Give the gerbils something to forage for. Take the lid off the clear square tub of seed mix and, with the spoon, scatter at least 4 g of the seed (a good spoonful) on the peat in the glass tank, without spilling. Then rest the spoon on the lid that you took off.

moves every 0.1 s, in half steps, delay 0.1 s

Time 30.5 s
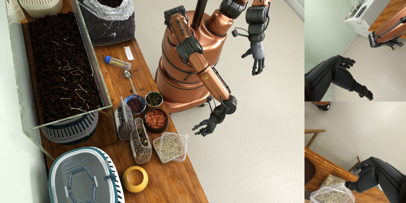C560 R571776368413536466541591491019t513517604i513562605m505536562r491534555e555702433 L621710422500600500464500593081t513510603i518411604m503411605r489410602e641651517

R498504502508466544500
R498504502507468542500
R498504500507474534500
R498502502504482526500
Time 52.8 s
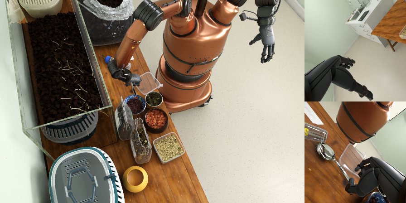C560 R491784437492600497593509537014t514521590i514558591m505536562r492534555e507671447 L621689423500600500464500593081t513510603i518411604m503411605r489410602e641629517

R506520502e507516487 L500500500
R506522500e503516490
R506522500e499516492
R506518500498502500500e502512494
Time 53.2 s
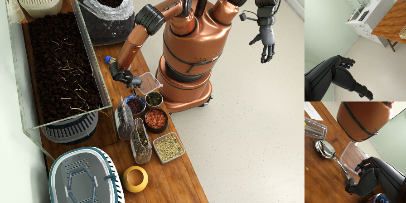C560 R493788437492600497593509537014t514521590i514558591m505536562r492534555e508674444 L621689423500600500464500593081t513510603i518411604m503411605r489410602e641629517

R504512502e500508496
R502506502e498504500
hold
hold
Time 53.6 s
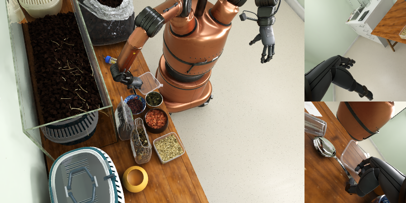C560 R493790437492600496593509536014t514521590i514558591m505536562r492534555e508676444 L621689423500600500464500593081t513510603i518411604m503411605r489410602e641629517

hold
R500502500
R498506498
R496512498
R496514500
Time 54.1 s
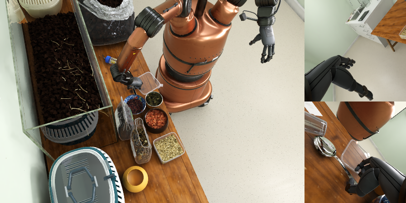C560 R493791437492600496593509536014t514521590i514558591m505536562r492534555e507677444 L621689423500600500464500593081t513510603i518411604m503411605r489410602e641629517

R498514500
R498512500
R498510498
R498512498
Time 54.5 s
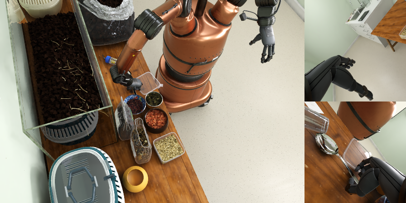C560 R493793437492600496593509536013t514521590i515557590m505536562r492534555e507679443 L622689423500600500464500593081t513510603i518411604m503411605r489410602e641629517

Ri500501503
Ri499502504
hold
Ri499503505
Ri499504505
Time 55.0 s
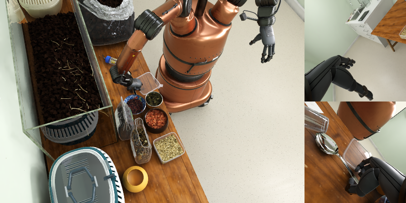C560 R493793437493600496593508536013t514521590i515556589m505536562r492534555e507679443 L622689423500600500464500593081t513510603i518411604m503411605r489410602e641629517

R498506500
R498506500i499505505
R498504500
R500504500i499505504
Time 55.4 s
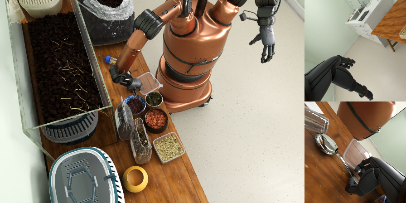C560 R493792437493600496593508536013t514521590i514557592m505536562r492534555e507678443 L621689423500600500464500593081t513510603i518411604m503411605r489410602e641629517

R500504500
R500504500
hold
Ri499505502
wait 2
R504504504502498502500
R508502505i499505501
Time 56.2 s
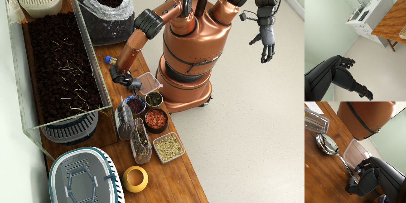C560 R493792437492600497593509536013t514521590i514557593m505536562r492534555e507678443 L621689423500600500464500593081t513510603i518411604m503411605r489410602e641629517

R510502505
R510502505i499504501
R508498505
R504494502i499503501
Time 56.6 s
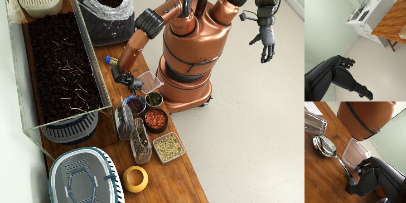C560 R494792438492600497593509537015t514521590i514560593m505536562r492534555e508677443 L621689423500600500464500593081t513510603i518411604m503411605r489410602e641629517

R496494496i499502500
R489498493i500498499
R490506495i501497498
R496510498i501496498
